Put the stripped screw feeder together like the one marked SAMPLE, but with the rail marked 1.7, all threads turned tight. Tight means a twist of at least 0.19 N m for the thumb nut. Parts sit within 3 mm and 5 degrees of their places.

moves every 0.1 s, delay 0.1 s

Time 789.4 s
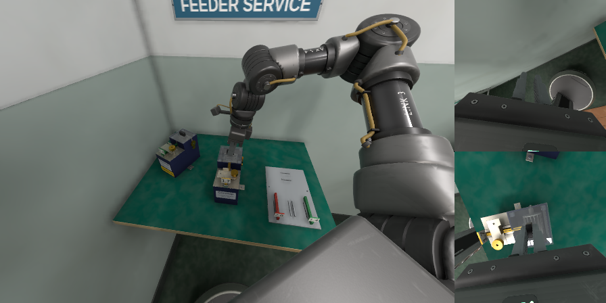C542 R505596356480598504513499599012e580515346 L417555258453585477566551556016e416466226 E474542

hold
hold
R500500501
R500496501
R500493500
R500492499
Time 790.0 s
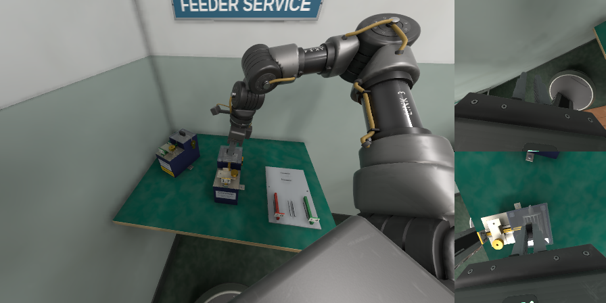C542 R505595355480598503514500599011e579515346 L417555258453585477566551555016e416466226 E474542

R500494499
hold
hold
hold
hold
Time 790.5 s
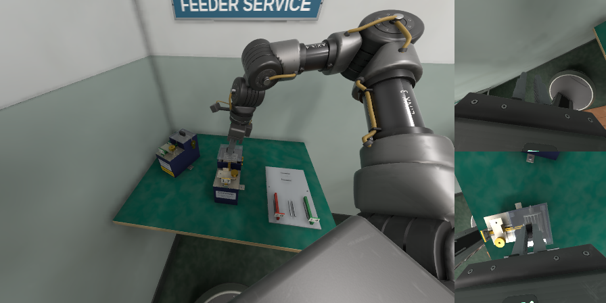C542 R505593355480598503514500599011e579513345 L417554258453585477566551556016e416466226 E474542

hold
hold
R500502500501501503500
R500504499501501506500
R501504499501501505500
R501503499
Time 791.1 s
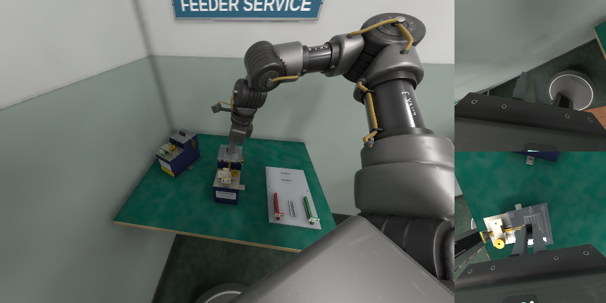C542 R505594355477597504514500599011e582515346 L417555258453585477566551556016e416466226 E474542

R501503500
R501502500
R501502500500500499500
R501503500499500498500
R500504500499500496500
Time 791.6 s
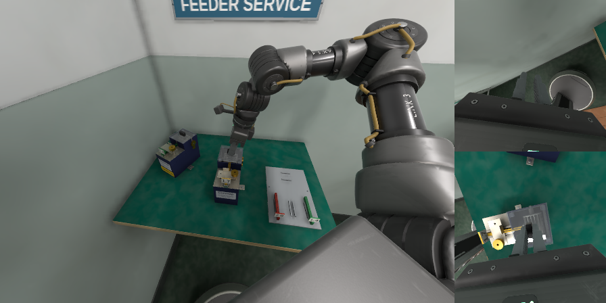C542 R506595355475597504515500599011e584516346 L417555258453585477566551555016e416466226 E474542

R499504500499500495500
hold
R499501500
hold
hold
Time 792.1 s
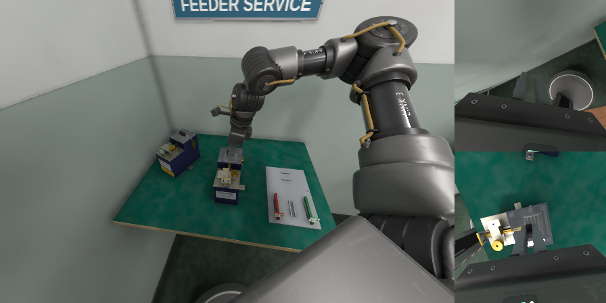C542 R506597355480598503514500599011e580516347 L417555258453585477566551556016e416466226 E474542

hold
hold
R500501500500500500513
hold
hold
hold
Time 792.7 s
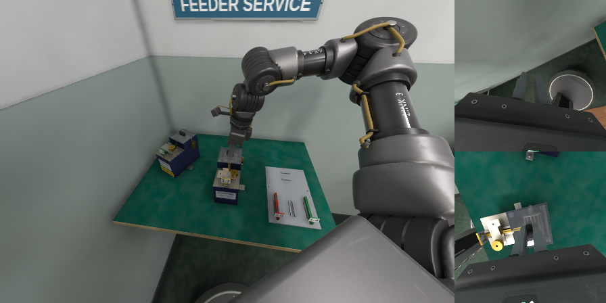C542 R506597355480598503514500599020e579516347 L417555258453585477566551556016e416466226 E474542

hold
hold
R500494499
R500486499
R500474501500500496500
R500465505499500491500e480470488
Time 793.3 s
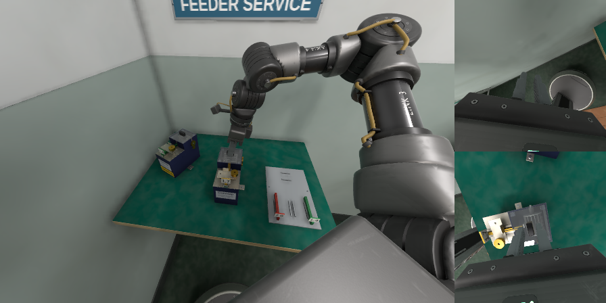C542 R506593355480598503515500599024e580515346 L417555257453585477566551555016e416466226 E474542

R498460506499500489500e470461483
R498462507499500488500e466460479
R499469507499500490500e469467481
R500478506499501493500e477477485
R500487504e487487491
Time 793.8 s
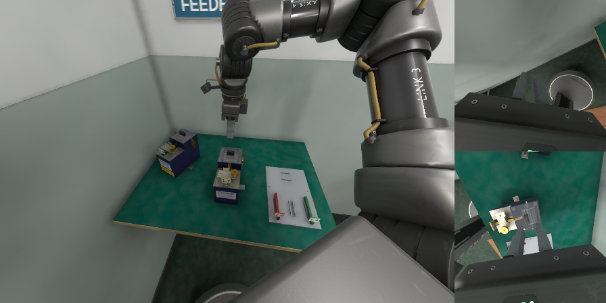C542 R505576359498600501515500599024e567498338 L417554258453585477566551556016e416466226 E474542

R500495502500500499500
hold
hold
hold
hold
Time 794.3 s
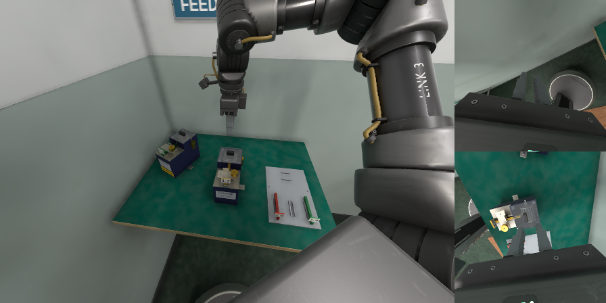C542 R505573359499600500515500599024e564494335 L417554258453585477566551555016e416466226 E474542

hold
hold
hold
hold
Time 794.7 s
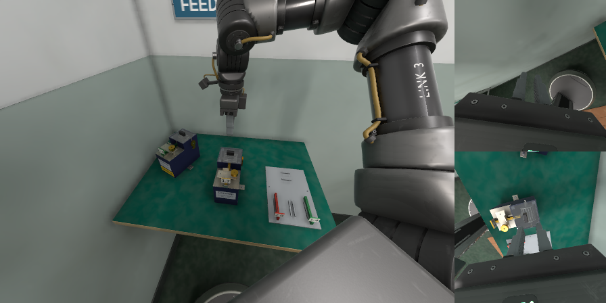C542 R505574359499600500515500599024e564494335 L417554258453585477566551556016e416466226 E474542

hold
hold
hold
hold
hold
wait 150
done
